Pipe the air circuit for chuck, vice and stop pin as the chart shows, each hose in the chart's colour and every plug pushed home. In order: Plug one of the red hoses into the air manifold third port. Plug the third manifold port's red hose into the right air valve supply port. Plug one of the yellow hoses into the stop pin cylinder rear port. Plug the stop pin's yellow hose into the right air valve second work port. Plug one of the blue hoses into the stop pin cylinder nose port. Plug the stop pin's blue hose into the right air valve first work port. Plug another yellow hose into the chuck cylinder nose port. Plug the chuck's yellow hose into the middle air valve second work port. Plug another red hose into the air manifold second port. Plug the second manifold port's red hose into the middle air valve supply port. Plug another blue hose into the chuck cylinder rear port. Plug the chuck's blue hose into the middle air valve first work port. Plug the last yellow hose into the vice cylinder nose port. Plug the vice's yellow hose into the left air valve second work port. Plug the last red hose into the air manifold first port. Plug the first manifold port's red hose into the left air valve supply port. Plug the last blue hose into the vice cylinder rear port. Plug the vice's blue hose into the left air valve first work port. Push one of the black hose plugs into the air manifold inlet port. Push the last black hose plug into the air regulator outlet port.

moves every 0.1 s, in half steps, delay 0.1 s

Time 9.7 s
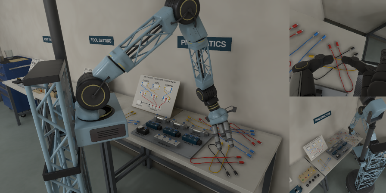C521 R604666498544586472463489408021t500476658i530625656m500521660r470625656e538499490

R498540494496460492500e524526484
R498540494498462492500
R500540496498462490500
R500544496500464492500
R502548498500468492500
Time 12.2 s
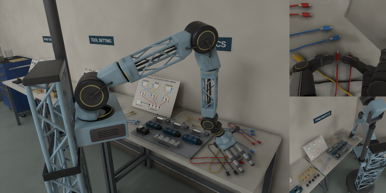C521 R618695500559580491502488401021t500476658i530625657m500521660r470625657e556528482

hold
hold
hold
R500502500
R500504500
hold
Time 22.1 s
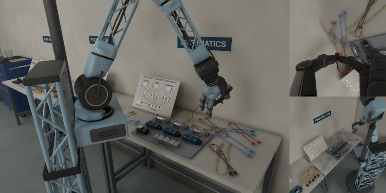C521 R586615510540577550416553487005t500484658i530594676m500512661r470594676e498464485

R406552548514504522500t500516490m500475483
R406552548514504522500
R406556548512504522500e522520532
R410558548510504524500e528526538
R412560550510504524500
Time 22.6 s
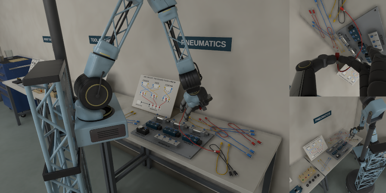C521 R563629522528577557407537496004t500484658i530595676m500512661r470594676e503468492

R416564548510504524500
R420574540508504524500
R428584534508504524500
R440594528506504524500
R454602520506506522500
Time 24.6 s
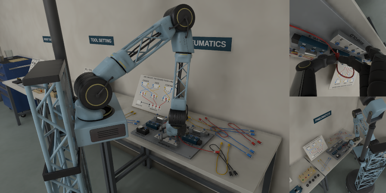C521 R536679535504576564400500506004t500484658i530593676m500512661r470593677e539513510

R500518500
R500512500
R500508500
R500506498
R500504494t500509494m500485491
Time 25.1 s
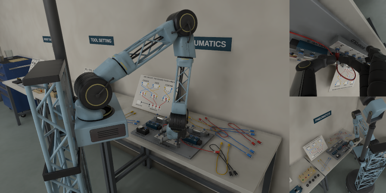C521 R536682535504576565400500506005t500484658i530595677m500512661r470594676e540516511

R500504492t500511493m500483489
R500504490t500512492m500480487
R500504490t500514491m500478485
R498504490t500515490m500476483
R500506492t500516490m500475483
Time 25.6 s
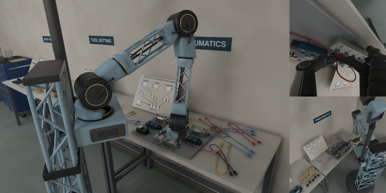C521 R536682533504576565400500506005t500484658i530595677m500512661r470594676e541516510

R500510494
R500514496
R500516498
R500518500
R500518500
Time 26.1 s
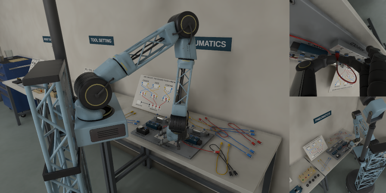C521 R536684533504576565400500506005t500484658i530595677m500512661r470594676e542518510

hold
hold
hold
R500504500
R500500500
R500498500
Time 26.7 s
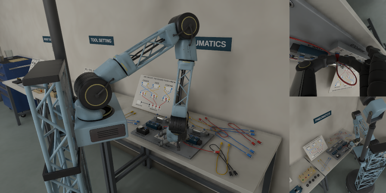C521 R536685532504576565400500507005t500484658i530595677m500512661r470594676e542519510

R500496500
Rt500512492i500498500m500479486r500499501
Ri500499500
Rt500514491m500477484
Rt500515490m500475482
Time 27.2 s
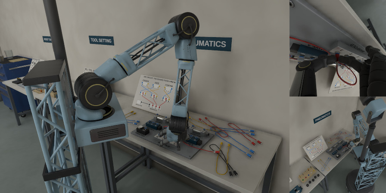C521 R536685532504576564400500506004t500484659i530593677m500512661r470594677e542518510

Ri500501500r500501499
R500500500
R500506500
Rt500508495m500486492
R502504500t500500501m500499500r500499501
Rt500499500m500501500
R502502500
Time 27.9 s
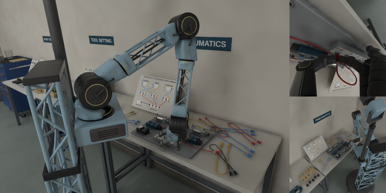C521 R536685532504576565400500506005t500484659i530594677m500512661r470594676e543519510

R502494496t500498500m500501500
R500480490t500498500m500501500
R500462482t500495500i500502499m500505500r500502499
R498444476t500494499i500516492m500508499r500516491
R502434478t500496499i500519489m500506499r500521488
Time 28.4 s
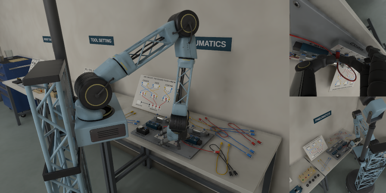C521 R536680530504576564400500506011t500481659i530595676m500515661r470594677e540512507

R508434486i500518489r500520487
R510450496500500500500i500513491r500515490
R506474500i500512490r500511492
Ri500509493r500508494
Rr500505496
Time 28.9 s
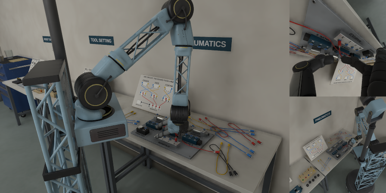C521 R538668528504577564400500507019t500478657i530620661m500520661r470621660e534501503

Rt500501500i500503497
R502494500t500499500i500504496m500501499
R508468494498498496500
R516440488494494490500m500501500
R518430488486486486500
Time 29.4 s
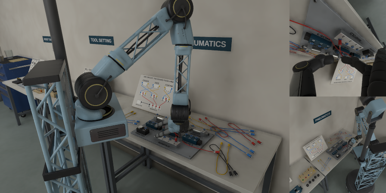C521 R539664527505577564400502506020t500477657i530620661m500521660r470625657e530494501

R518438492478476486500
R522448496474472486500
R530454494472474486500
R538464492472476484500e432454514
R546476492470476484500
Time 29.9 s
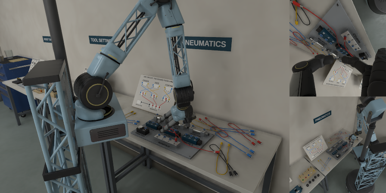C521 R544650524504587549402514484021t500477658i530621661m500521660r470625657e511477501

R550486492468476484500
R552490488466478484500
R552494488466480484500
R554498490466480482500
R552502490466480482500
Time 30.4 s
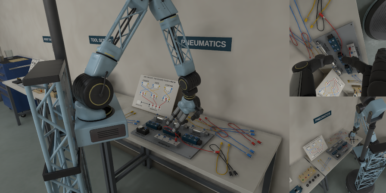C521 R557647521509596526410519461021t500477658i530621661m500521660r470625657e502475509

R552502490466480482500
R552506490466482482500
R550512490466482482500
R548520490466480482500
R546526490466478482500
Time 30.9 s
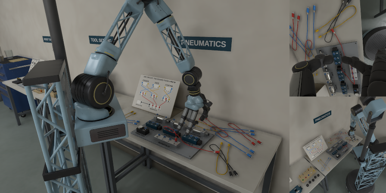C521 R570648517521598501421517441021t500477658i530621661m500521660r470625657e496483528

R540536492466478482500
R534542494468478484500
R524550496468476486500
R518554496468474486500
R510558498470472486500
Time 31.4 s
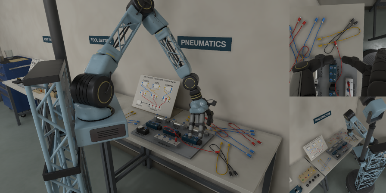C521 R579658515534592481437507423021t500477658i530621661m500521660r470625657e492500549

R504560500472470488500
R502564500474468490500
R502566500476468490500
R502568500478470492500
R502566498484476494500
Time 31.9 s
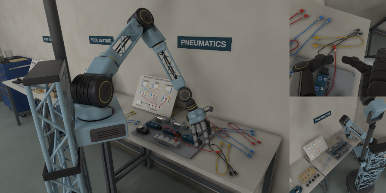C521 R581673515549583472459493409021t500477658i530621661m500521660r470625657e494517560

R500544498490484498500
R500518498
hold
hold
hold
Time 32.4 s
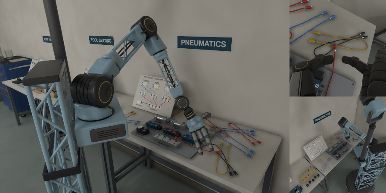C521 R581680515552580471468487406021t500477658i530621661m500521660r470625657e496523561

R522518494498498492500
R542536490494496486500
R556550486490494482500
R552546488492494482500
R532540492494496488500
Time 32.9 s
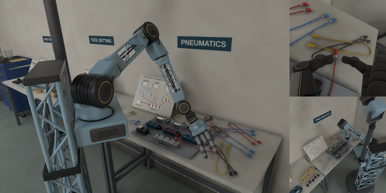C521 R589687513560574469469486406021t500477658i530621661m500521660r470625657e500537565

R514536496498498494500
R502528502
R500520498
R500512500
R500508500
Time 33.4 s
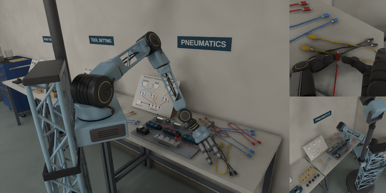C521 R592694512563571469470486406021t500477658i530621661m500521660r470625657e502545567

R500504502
hold
hold
hold
R498502498
R496502496
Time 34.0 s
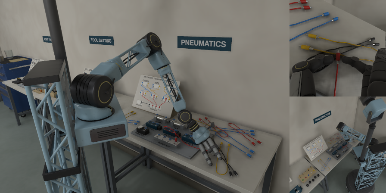C521 R592695512563571469470486406021t500477658i530621661m500521660r470625657e502545567

hold
hold
hold
Rt500502500i500504496m500498500
Rt500505500m500495500
Rm500495500
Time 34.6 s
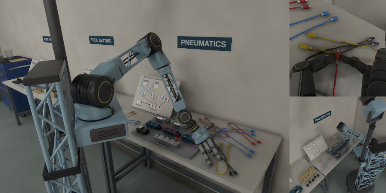C521 R592695512563571469470486406018t500478657i530620661m500520660r470625657e502545566

Rm500495500
Rt500503501m500495500
Rt500503501m500495500
Rt500504500m500495500
Rt500501500m500498500
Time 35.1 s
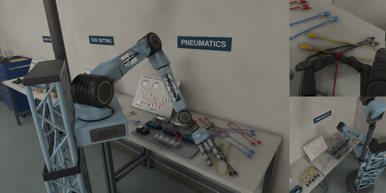C521 R592695512563571469470486406007t500483659i530620661m500513661r470625657e502545566

Rt500503498i500503497m500494497r500499501
Rt500503498i500502498r500497502
Ri500501499m500494497r500496503
R500494500t500504498m500494497r500497503e492496504
R500486500i500501499m500493497r500494505
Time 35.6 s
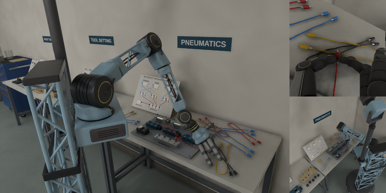C521 R592695512563571469470486406005t500483658i530617663m500512660r470621660e502545567

R498478500t500505497i500500499m500492496r500492506
R498474498i500499501m500491495
R500464498t500506497i500498501m500490495r500493505
R500454500i500499501m500490494r500492505
R500444500t500507496i500498502m500489494r500492505
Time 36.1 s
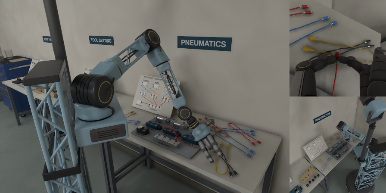C521 R592687512563571469470486406005t500483658i530613666m500512661r470611668e500538566

R500440500t500508496i500494504m500488494r500492505
R500460498i500496503m500488493r500492505
R500484500i500495503r500492504
Rt500509495i500496503m500486492r500494503
Rt500508496i500498501m500487493r500496502
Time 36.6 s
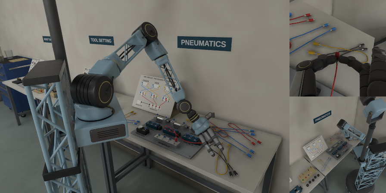C521 R592679512563571469470486406005t500484659i530607671m500512661r470599675e497531565

Ri500497501r500496502
R500486500502498506500t500508495i500500499e504474488
R500460500506496516500e518428458
R500436498508494524500t500509494m500486491r500499500
R498428498510492528500t500509495
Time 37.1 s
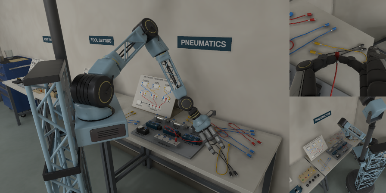C521 R591673512557577473474486405005t500484659i530601674m500512661r470595676e499520558

R498426502512492532500t500510494m500484490
R498422504512492534500t500511493m500482488
R496418504512490538500t500513492m500479487
R488418510510490540500m500479486e494420428
R482422520510490542500t500514491i500508495m500478485r500502499e478444458
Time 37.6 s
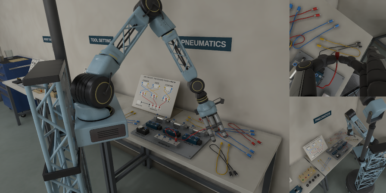C521 R590653513535592484485489402004t500484659i530601674m500511661r470595676e502493536

R468434536510488542500t500515491m500477485e474468486
R458448546508488542500t500515490m500476484e478486502
R450466552508488542500t500516490e490498506
R444482556506490544500i500503498m500475483e504506504
R444494558506490544500t500516489r500499501e518514502
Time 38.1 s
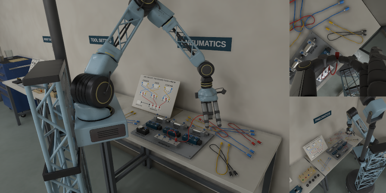C521 R578642525502600493498493400004t500484659i530606671m500511661r470596675e497489535

R444502558504490544500
R444512558504488542500
R446524558502488542500
R454540550502490544500
R466560538500490544500
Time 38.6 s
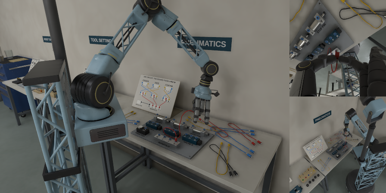C521 R564646539468595493509496401004t500484659i530607671m500511661r470595676e505498538

R478576526500490544500
R488584516500490544500
R494586510500492538500
R498586504500492530500
R498578504500496520500
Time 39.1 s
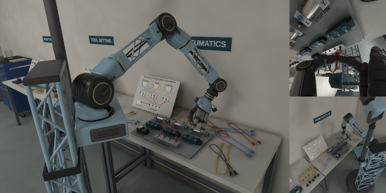C521 R560665543440579488518499402004t500484659i530607671m500511661r470595676e524525542

R498564502t500513491i500500499m500479486r500498501
R500542500t500511494m500483490r500497501
R498520498t500509494m500486491
Rt500509495i500503498m500487492
Ri500505497r500501500
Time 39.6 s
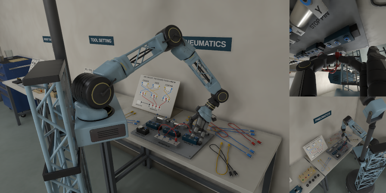C521 R560675543437577488519500402004t500484659i530601674m500511661r470592677e528535542

Ri500506496r500502499
R500500500
R502506502
R504514504
R506518506
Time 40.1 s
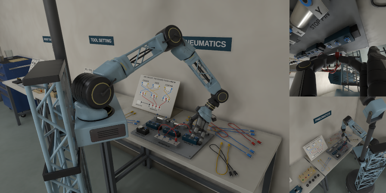C521 R560676543437577488519500402004t500484659i530602674m500511661r470594676e529536542

R506518506
R502514504
R500512500
R500510500
R502510500
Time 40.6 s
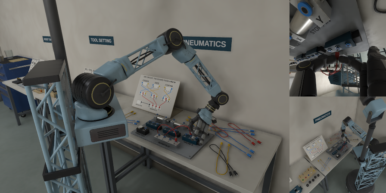C521 R561680544437577488519500402004t500484659i530602674m500511661r470594676e530539542

R504506502
R508504502t500509494m500486491
R510504502t500511493m500483490
R512504502t500512492m500481488
R508506500t500514491m500479486
